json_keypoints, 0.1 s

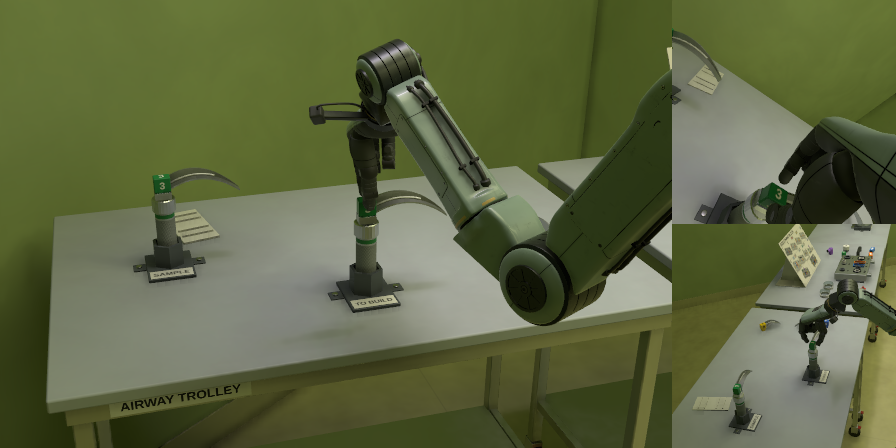R 675 133 176, 2 -4 -100, 96 -29 4, 15, tips 19 33 147, 21 80 149, 8 53 78, -13 51 69. Base. Camera -489 646 697, 85 -34 -41, -37 -93 -1
{"arm": {"points": [672.0, 137.7, 295.4, 658.3, 137.7, 174.9, 691.4, 127.7, 176.1], "thumb": [18.9, 32.9, 147.5], "index": [20.6, 80.0, 149.3], "middle": [8.3, 53.1, 77.8], "ring": [-13.4, 50.7, 69.2]}, "base": [0.0, 0.0, 0.000]}

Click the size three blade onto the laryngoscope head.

{"arm": {"points": [663.9, 136.3, 330.5, 648.4, 140.1, 209.1, 695.2, 125.8, 212.5], "thumb": [19.4, 22.8, 148.5], "index": [19.6, 90.5, 149.8], "middle": [8.3, 53.3, 84.8], "ring": [-13.4, 48.7, 76.9]}}
